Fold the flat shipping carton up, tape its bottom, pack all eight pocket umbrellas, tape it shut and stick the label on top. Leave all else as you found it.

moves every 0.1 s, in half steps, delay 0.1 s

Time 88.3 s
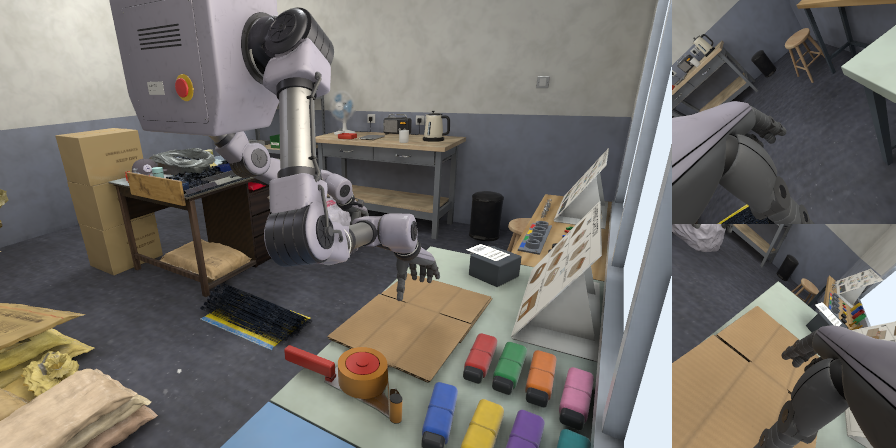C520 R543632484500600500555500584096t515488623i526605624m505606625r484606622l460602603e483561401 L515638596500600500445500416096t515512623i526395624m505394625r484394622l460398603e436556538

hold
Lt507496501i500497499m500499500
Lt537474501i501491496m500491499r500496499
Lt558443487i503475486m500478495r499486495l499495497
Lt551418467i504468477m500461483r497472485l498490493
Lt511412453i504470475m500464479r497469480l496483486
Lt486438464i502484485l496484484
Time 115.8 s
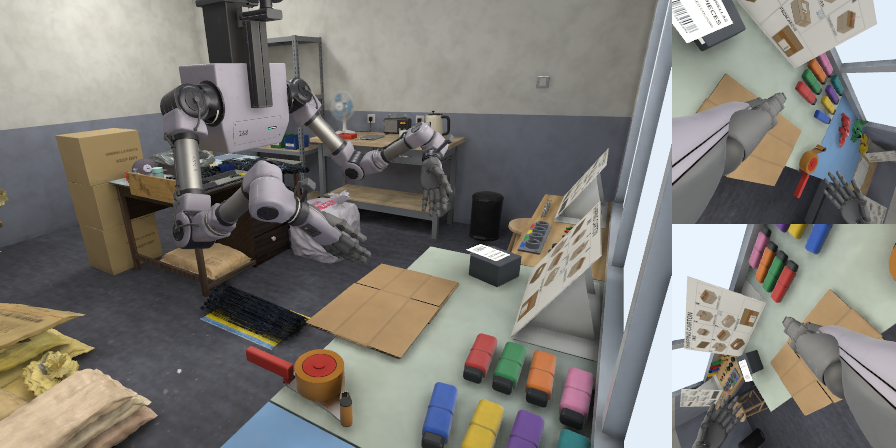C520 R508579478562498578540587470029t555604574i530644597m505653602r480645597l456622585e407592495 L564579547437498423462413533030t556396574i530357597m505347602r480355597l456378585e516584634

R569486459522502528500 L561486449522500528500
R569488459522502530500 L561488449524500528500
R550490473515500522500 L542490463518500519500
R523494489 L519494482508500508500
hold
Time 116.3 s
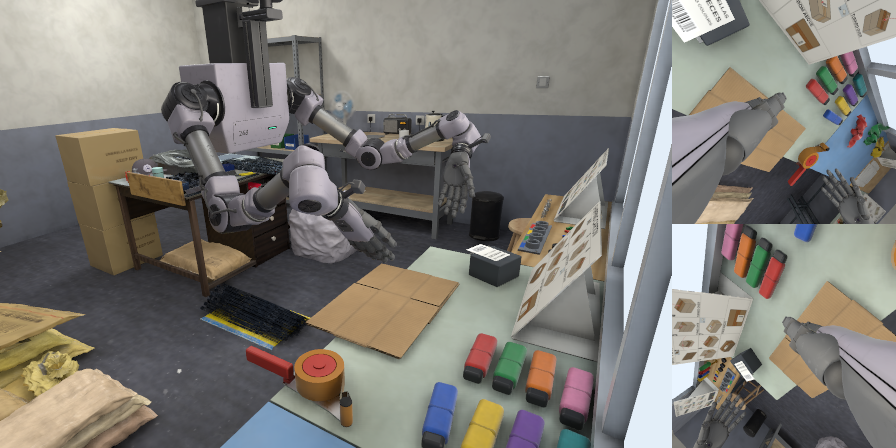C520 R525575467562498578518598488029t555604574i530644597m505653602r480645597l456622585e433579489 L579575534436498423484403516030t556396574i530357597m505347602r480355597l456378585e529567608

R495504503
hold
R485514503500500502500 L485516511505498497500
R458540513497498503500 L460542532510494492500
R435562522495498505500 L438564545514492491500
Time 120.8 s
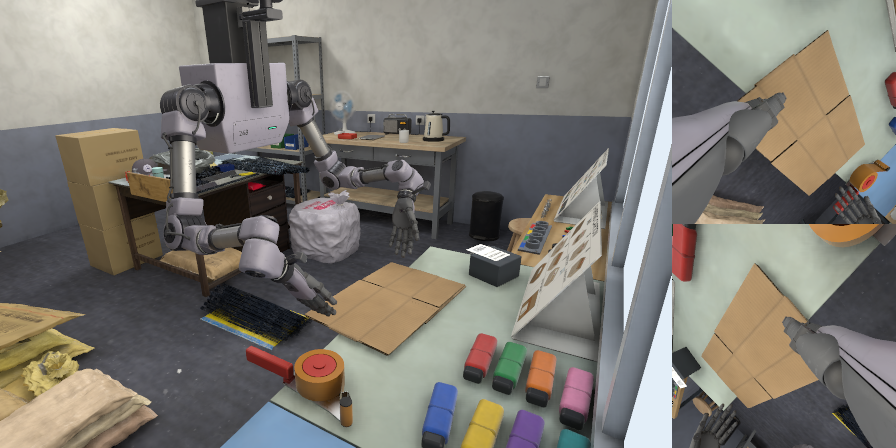C520 R489620484559506580514597482029t555604574i530644597m505653602r480645598l456622585e394598505 L545622561444511418476403504030t556396574i530357597m505347602r480355598l456378585e494596645

R490516518489514510500 L518518492529504482500
R490522516490512508500 L512524491526502484500
R495532513492506506500 L505534489520500486500
R500540508495502505500 L495542486515498489500
R506540508497502503500 L491546486511498490500
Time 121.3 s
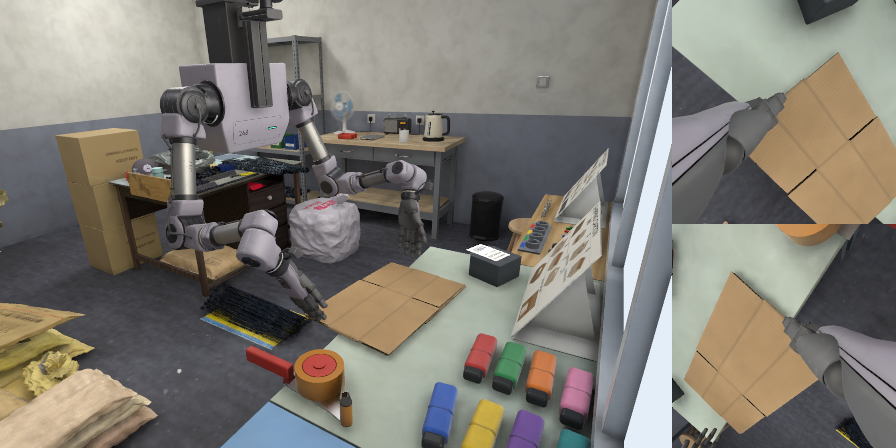C520 R487627488567519572503596472030t555604574i530644597m505653602r480645597l456622585e391601516 L549629559446538425461410482030t556396574i530357597m505347602r480355598l456378585e492599630

R508538508 L489544485508498492500
R513524515 L486528482505498495500
R520508519 L481510477
R520502503500494502500 L475502482502492500500
R516500477500486502500 L468500488500486500500
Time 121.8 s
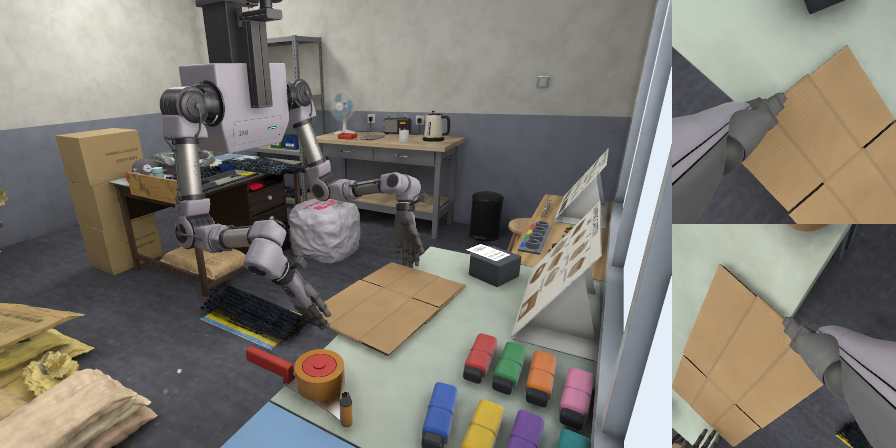C520 R490634491567520571502596471030t555604574i530644597m505653602r480645597l456622585e396603521 L546638555450546427456414476030t556396574i530357597m505346601r480355598l456378585e485601622

R511498462500482500500 L461500491498482500500
R507498461500482498500m500498502 L465500494498484501500m500503504
R498500465503488497500 L488496516488492509500
R489498469505494495500m500498503 L514492536476502515500m500504505
R490500483 L520490536481504512500
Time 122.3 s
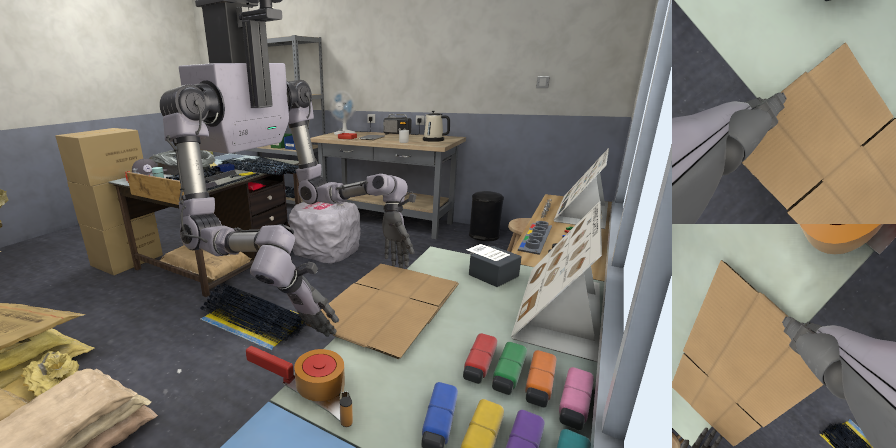C520 R491634482557520580506596472030t555604574i530644597m505654601r480645597l456622585e403600510 L539637554458544420461412473030t556396574i530357597m505345601r480355598l456378585e475603624

R495500495m500500501 L510494517492502506500m500501500
Rm500500499 Lm500499499
hold
R500500500 L501500502498500501500m500499499
R499502498504500499500m500499500 L505502512488502505500
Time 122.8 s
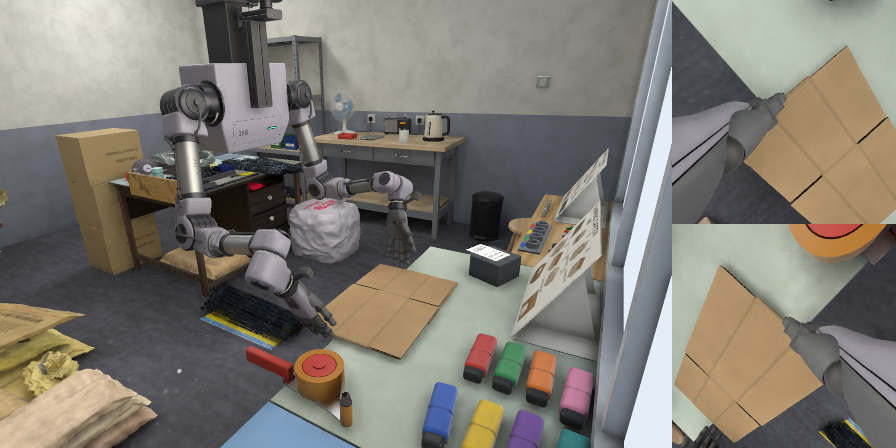C520 R490634480557518580507596474029t555604574i530644597m505652605r480645597l456622585e401599507 L541636558455534418465408481030t556396574i530357597m505347602r480355598l456378585e481602633

R494502492507500496500m500499500 L508504518479506511500
R494502490508498494500m500503495 L511504521474508514500
R494500492508498494500 L510502519474506516500
R501498502508498494500 L503498503479504511500
R508496516505498495500 L493494488488502507500
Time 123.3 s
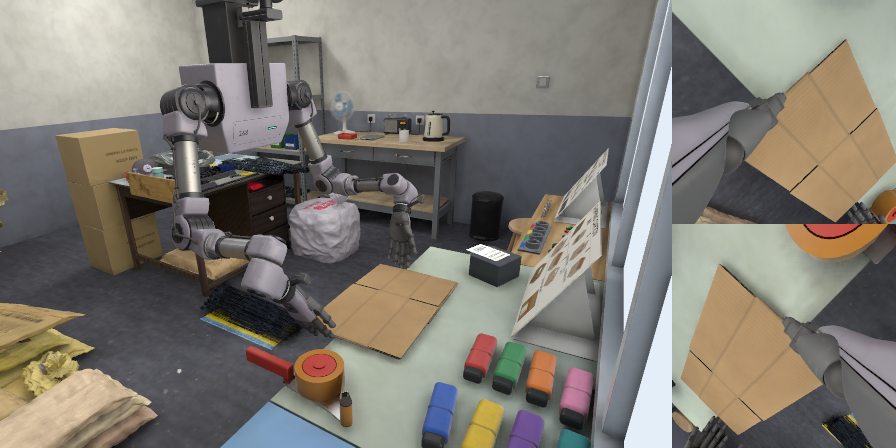C520 R489634479556511582511597479028t555604574i530644597m505649607r480645597l456622585e400597504 L543636562448514416475403499030t556396574i530357597m505347602r480355598l456378585e488599643

R509486514505498495500 L489486487493502504500
R505474512507498496500m500501498 L492476492491502504500
R503462507508498494500m500499500 L495462495491502504500m500503504
R503454505508498494500m500496504 L497452495491502504500
R503448505508498494500m500496504 L497446497491502504500m500505507
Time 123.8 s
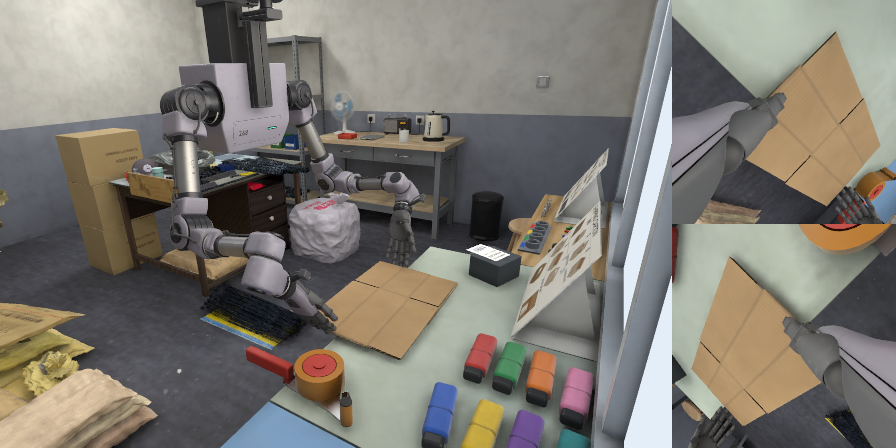C520 R490630480556507583514597482031t555604574i530644597m505656599r480645597l456622585e399597504 L542632561447507416478403506032t556396574i530357597m505342596r480353595l456378585e489598645

R503450505510498494500m500495504 L497448497490502506500m500506508r500503504
R503468507r500499501 L497464495r500504504
Rm500495503 Lm500508510r501505505
R503496505m500496503 Lm500509511r501505505
Rm500495505r500498503 Lm500510511
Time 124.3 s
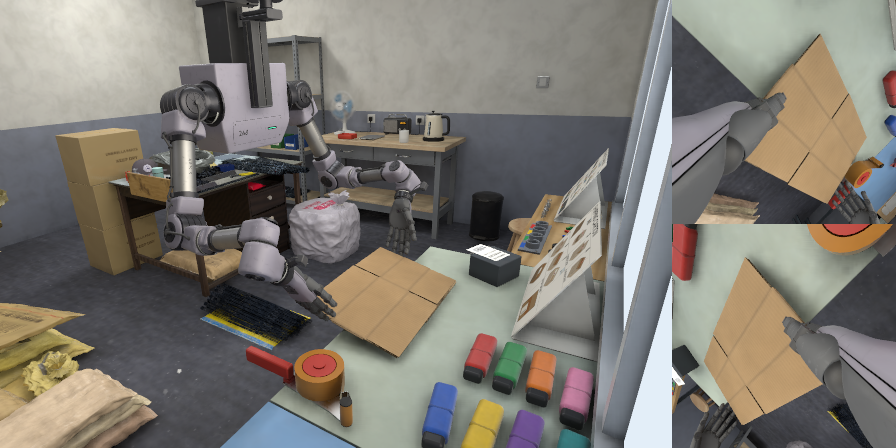C520 R489620480555504583516598485032t555604574i530644597m505657596r480646595l456622585e396596501 L542621561446504416480402509032t556396574i530357597m505342596r480354595l456378585e492596649

Rm500494507 Lm500511512r500504505
Rm500493508r500496505 Lm500511512r501504505
Rm500493510r501495506
R503484513502500490500m500492510 L496484493490502498500m500511512r500502502
R499466522498502481500m500492511 L494462492483506492500m500511512
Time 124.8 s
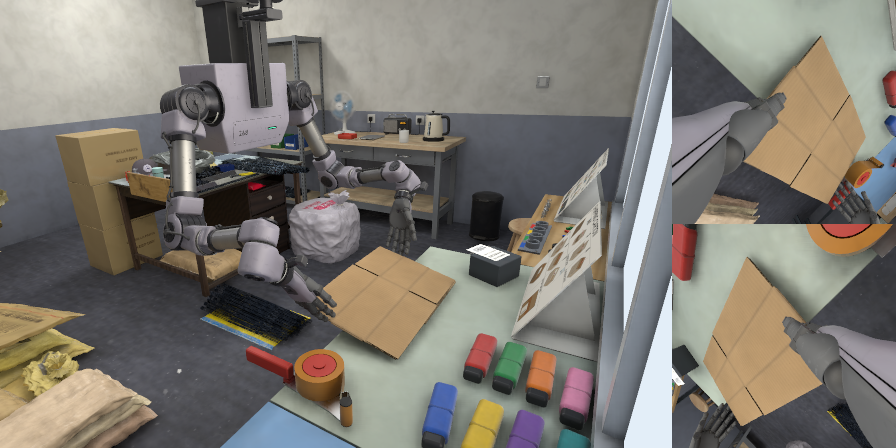C520 R489620480555504583516598485032t555604574i530644597m505658594r480647594l456622585e396596500 L542621562446504416480402509031t556396574i530357597m505345600r480357599l456378585e492596649

R495454532496504474500r501495506 L491446494478508487500m500512512r500501501
R494450534496504472500m500490512 L491444494477508486500m500513513
R498460526499502477500m500491511r501495506 L492456492480506491500m500513513
R501480515m500491510r500496504 Lr500499499
Rm500492509r500497503 L497494495m500506506r500498498
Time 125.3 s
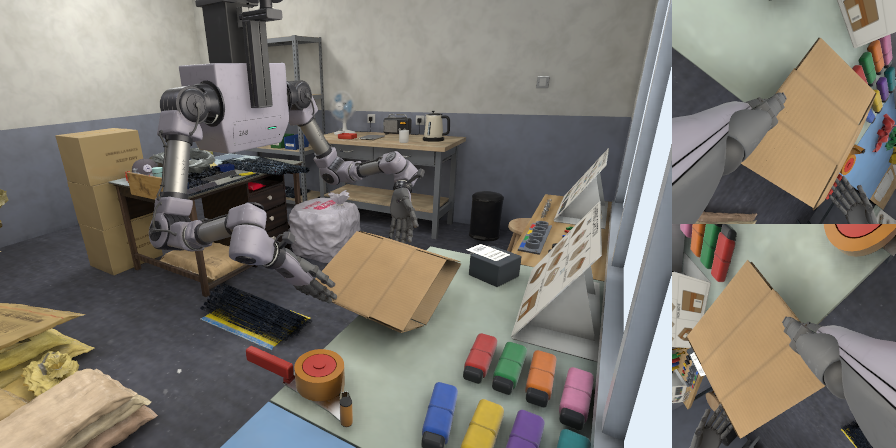C520 R487609485558501582530592477030t555604574i530644597m505653601r480643600l456622585e385596503 L542610561442501419468408521028t556396574i530357597m505351607r480358600l456378585e494593655

Rm500492508r500500499 L499498498m500507506
Rm500494506r500503496 Lm500503502r500498498
Rm500496504r500504495 Lm500501501r500499499
Rm500498502
Rm500498503r500502499 Lm500502502
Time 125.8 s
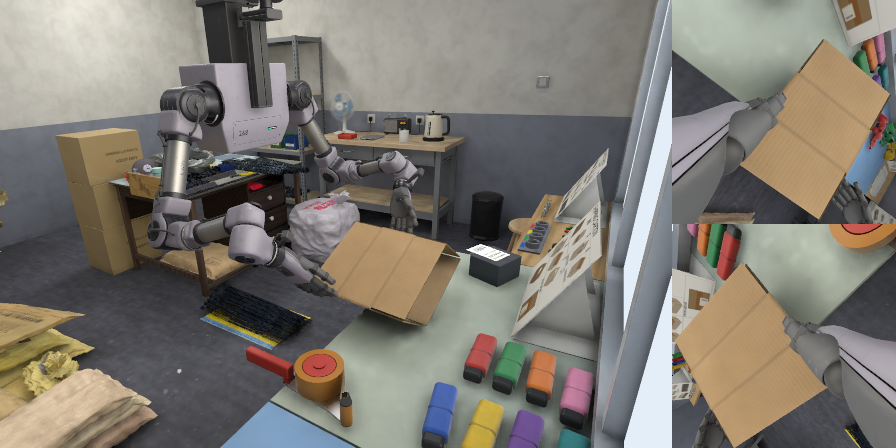C520 R487609486558499582532592478027t555604574i530644597m505648608r480643599l456622585e385596503 L541609561442499419469408523026t556396574i530357597m505354609r480355598l456378585e494593656

Rm500498502 Lm500501502
R504494501500500498500m500498502 L503494497498502500500m500501501
R512472503496502493500m500499501r500500499 L515472489493504494500m500501501
R519448505493504488500m500499501r500499500 L527450482490506489500m500500499
R523438506491506486500m500499501r500500499 L532440479489506487500
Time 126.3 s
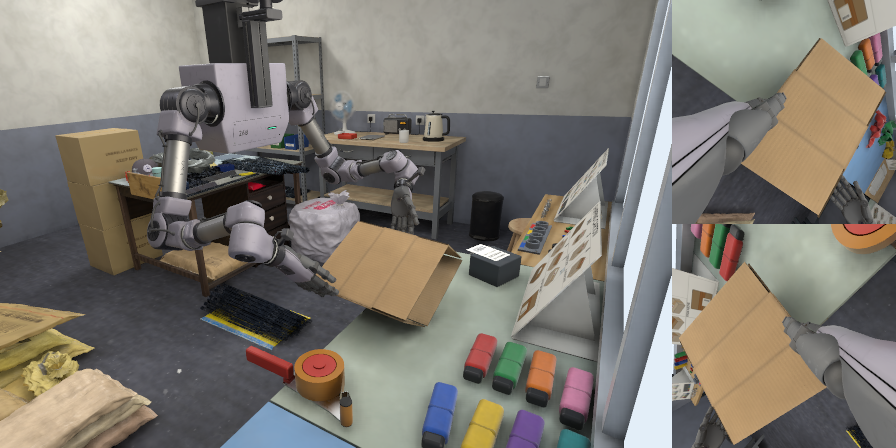C520 R488608486558499581533592477027t555604574i530644597m505649607r480645598l456622585e385596503 L542608561441499419468408524028t556396574i530357597m505351607r480355598l456378585e495592655

R526438502491506486500m500499501 L532438479489506487500m500497496
R532440495495504488500m500499500 L535440475492504490500m500497496
R540442489498502491500m500499500 L539440472493504494500m500497496
R545442482499500494500m500500499 L543442467m500497495
R546444478499500496500m500499501 L542444469496502499500m500498495
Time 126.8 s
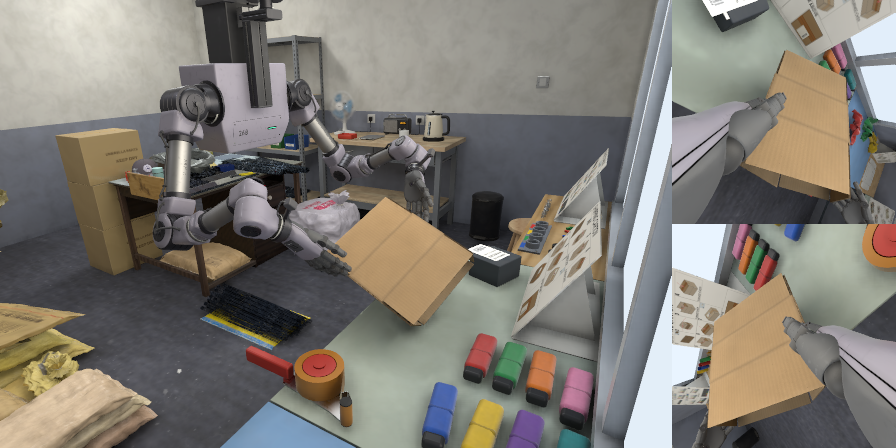C520 R496591485562499578541585468029t555604574i530644597m505653602r480645597l456622585e390596501 L552591555437500422460415533028t556396574i530357597m505349606r480355598l456378585e505589648

R546446478 L540446468m500498495
R549450477502500500500 L543450465500502502500
R554464472510500509500 L548466462508500510500m500501498
R558478464516500518500 L553478457514500520500m500501500
R560486463519500523500 L554486455517500525500m500502502
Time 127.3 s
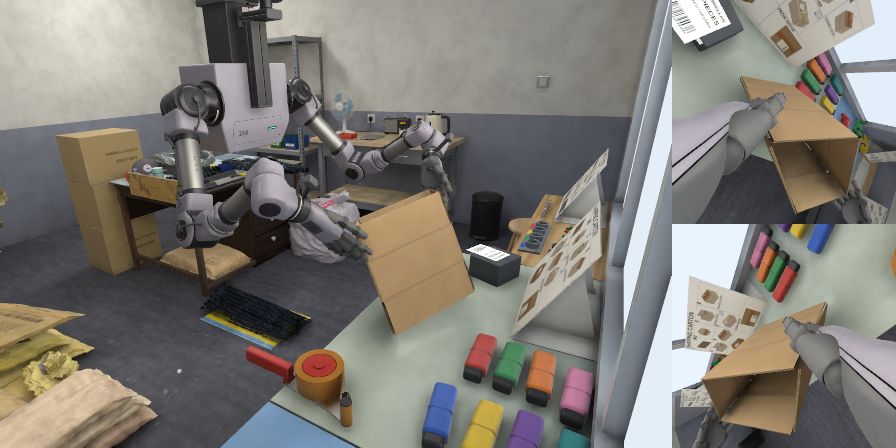C520 R508578478562499578540587470030t555604574i530644597m505654600r480645597l456622585e409592496 L563578546437499423462413532031t556396574i530357597m505344597r480355598l456378585e516584633

R560488463521500523500m500497504 L554488455519500525500m500503504
R560488465521500525500 L554488455521500525500m500503505
R555490468517500523500 L549488458519500523500m500503506
R533492481509500512500m500496505 L529492474511500515500m500504506
Lm500504506
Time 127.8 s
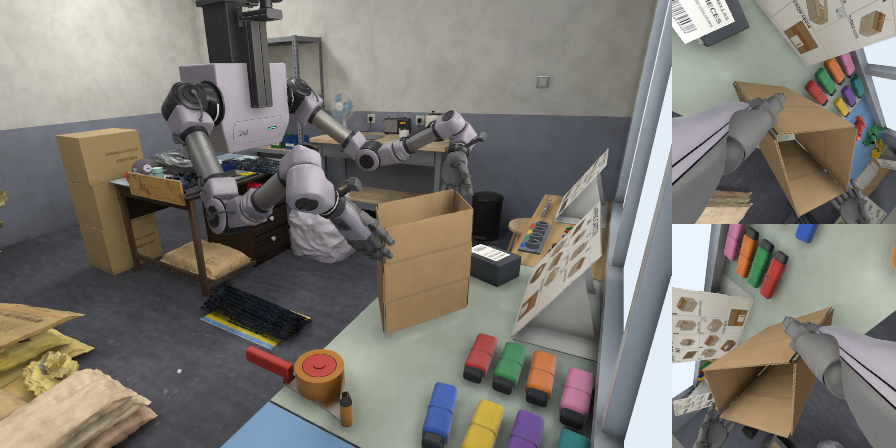C520 R524575468562499578519597486030t555604574i530644597m505654601r480645597l456622585e432579489 L578575535437499422482403516031t556396574i530357597m505344596r480355598l456378585e529569609

R497504503502502500500 Lm500504506
Lm500504506
Lm500504505
Lm500505506
hold
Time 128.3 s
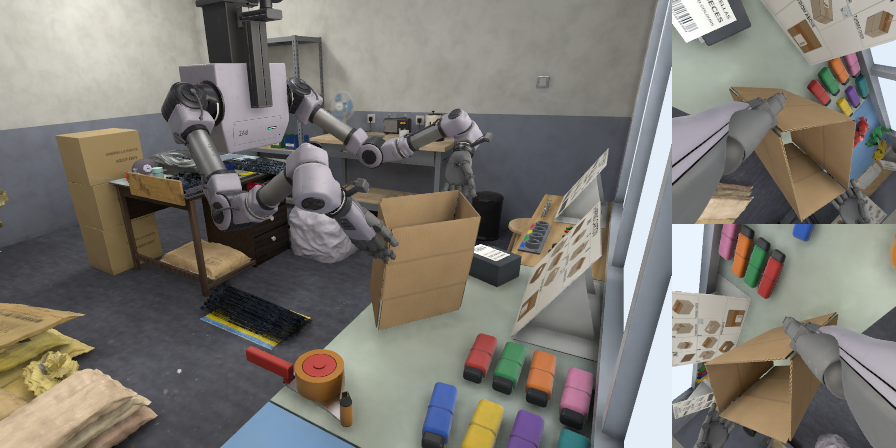C520 R525574467563499578517598488030t555604574i530644597m505653602r480645597l456622585e434578489 L579574534437499422484402514031t556396574i530357597m505345600r480355598l456378585e530567607

Lm500505505
hold
Rm500498503
Lm500503503
Rm500498502 Lm500503503
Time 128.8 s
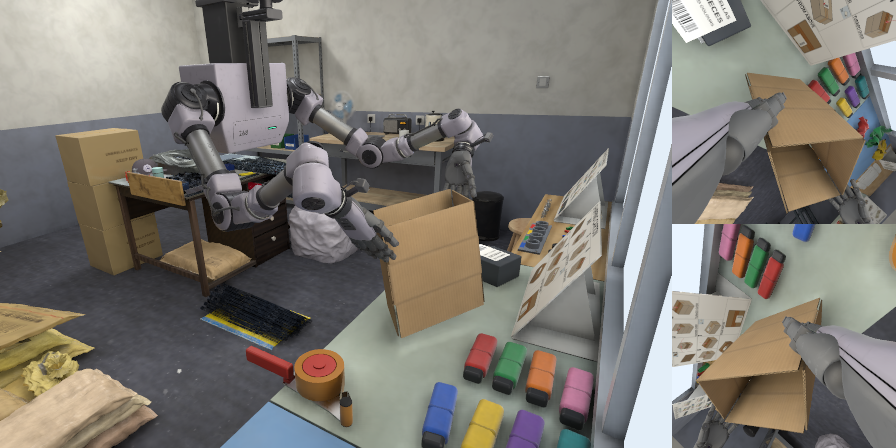C520 R525575467563499578517598488030t555604574i530644597m505654602r480645597l456622585e434578489 L579575534437499422484402514029t556396574i530357597m505348603r480355598l456378585e530567607

hold
Rm500498502
hold
Lm500502503
Rm500500499
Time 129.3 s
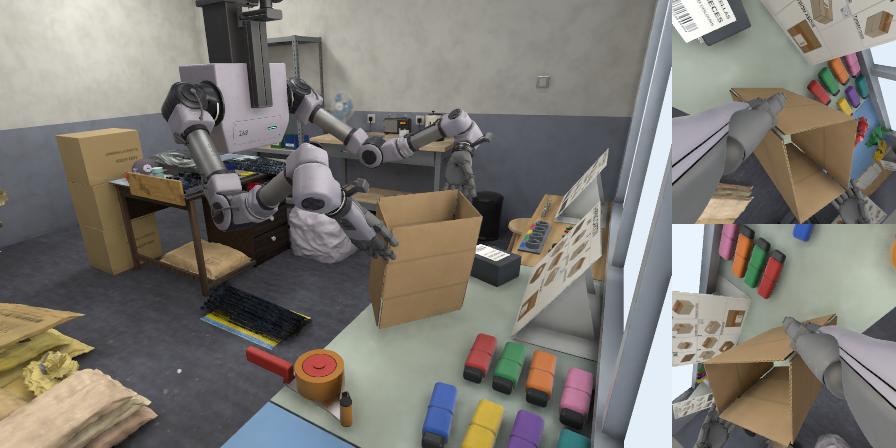C520 R525575467563499578517598488028t555604574i530644597m505651605r480645597l456622585e434578489 L579575534437499422484402514029t556396574i530357597m505349604r480355598l456378585e530567607

Rm500500498 Lm500501502
Rm500501498 Lm500501501
Rm500501497 Lm500501501
Rm500502495 Lm500501501
Rm500503494
